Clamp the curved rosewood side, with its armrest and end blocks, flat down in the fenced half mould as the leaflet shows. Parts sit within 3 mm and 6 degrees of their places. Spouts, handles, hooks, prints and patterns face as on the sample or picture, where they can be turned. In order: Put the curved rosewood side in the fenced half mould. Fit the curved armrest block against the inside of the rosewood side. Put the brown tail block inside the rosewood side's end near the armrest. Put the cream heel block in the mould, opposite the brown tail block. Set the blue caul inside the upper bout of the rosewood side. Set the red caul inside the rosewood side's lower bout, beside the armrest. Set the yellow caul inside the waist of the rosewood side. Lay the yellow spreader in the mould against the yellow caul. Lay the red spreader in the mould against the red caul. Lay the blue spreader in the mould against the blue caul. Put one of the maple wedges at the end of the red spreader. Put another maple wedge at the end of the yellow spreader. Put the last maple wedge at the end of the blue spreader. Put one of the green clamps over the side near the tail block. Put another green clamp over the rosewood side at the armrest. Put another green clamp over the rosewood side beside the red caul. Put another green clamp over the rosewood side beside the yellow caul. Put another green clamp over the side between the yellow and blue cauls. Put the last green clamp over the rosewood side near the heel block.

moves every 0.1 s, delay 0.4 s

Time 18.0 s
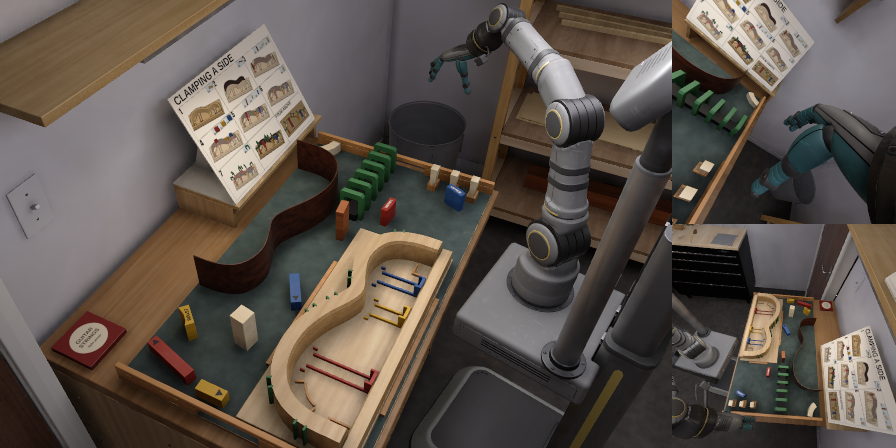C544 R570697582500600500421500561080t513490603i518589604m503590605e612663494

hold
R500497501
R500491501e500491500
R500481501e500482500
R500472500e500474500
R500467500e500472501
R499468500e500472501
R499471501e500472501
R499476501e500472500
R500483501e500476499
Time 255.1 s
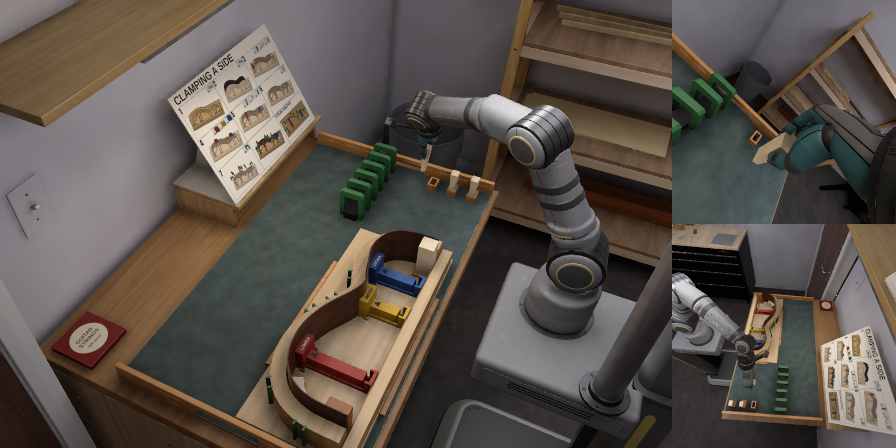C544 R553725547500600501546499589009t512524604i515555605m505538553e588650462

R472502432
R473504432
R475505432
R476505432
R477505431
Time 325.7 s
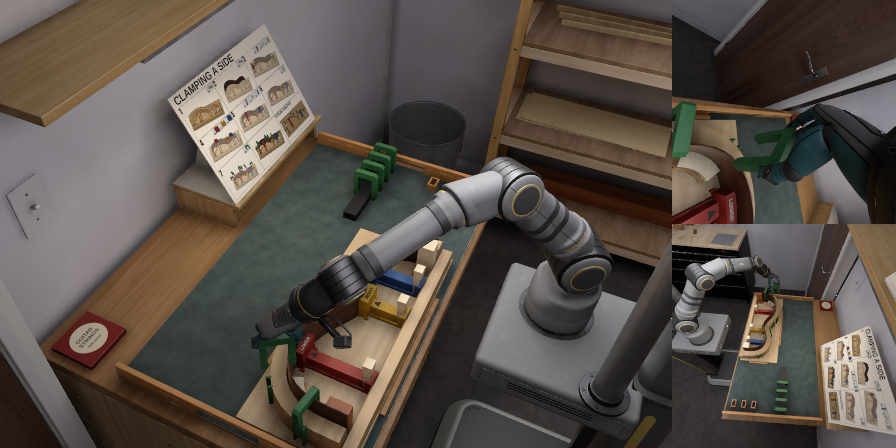C544 R474724411495597525402500481039t513505604i511575605m506538553e569661442

hold
hold
hold
hold
Rt504528496
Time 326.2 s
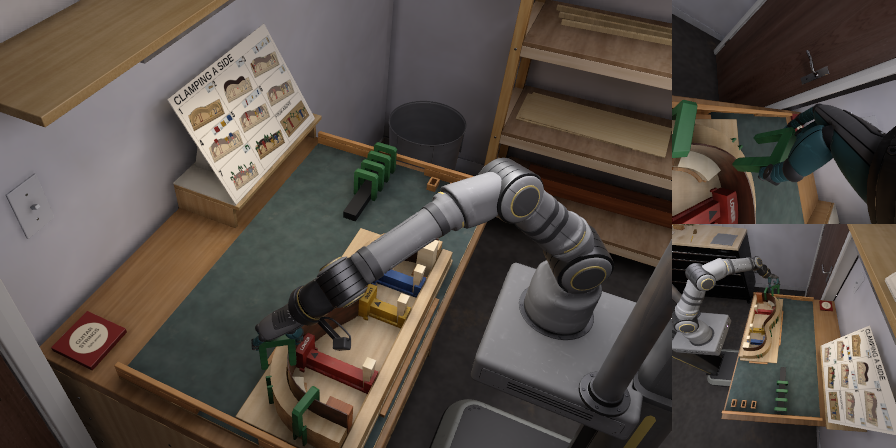C544 R473724411495597525402500481039t511505604i513575606m506538553e569661442

R501499502
hold
hold
hold
R500505503499502500500t505529496
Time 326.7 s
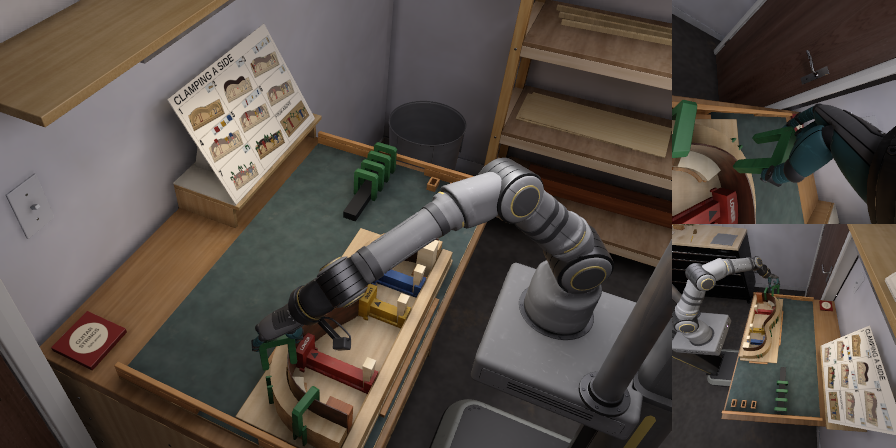C544 R474724411495597525402500481039t510505604i514575606m506538553e569661442

R500510504497504500500
R500515507493505500500
R499518509489503499500
R499519510486501498500
R498521510485500497500
R498520509486500497500
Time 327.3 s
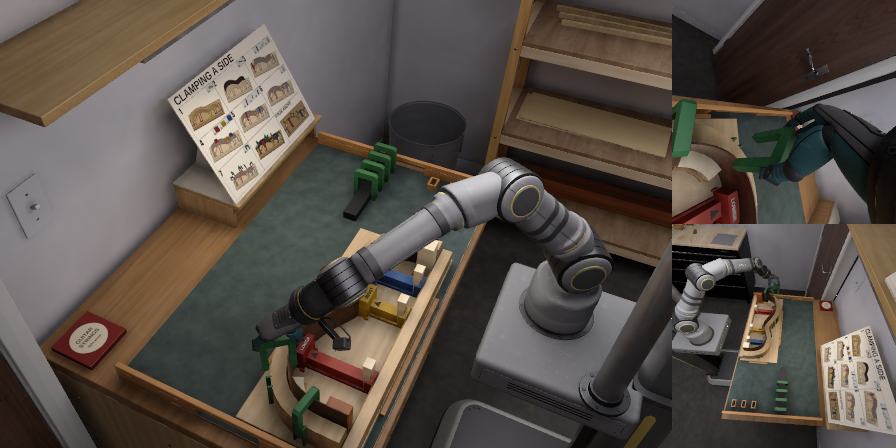C544 R474726411496597524401499484039t513505604i514575606m506538553e569662442

R498519508488500498500
R499515506
R500510504496500499500
R500506505
R499503505501500500500
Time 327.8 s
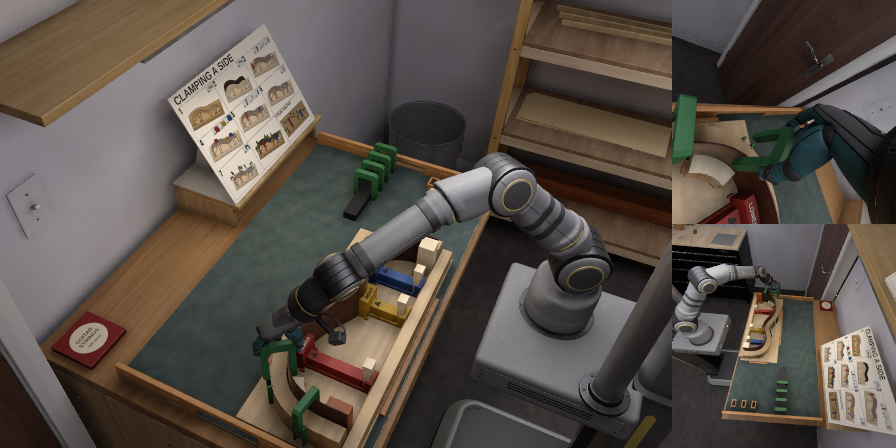C544 R473734414499600506401500486039t513505604i514575606m506538553e567663448

R500501501506500501500
R501500495513500503500
R502500489517500504500
R502501487519500504500
R502503488515500503500
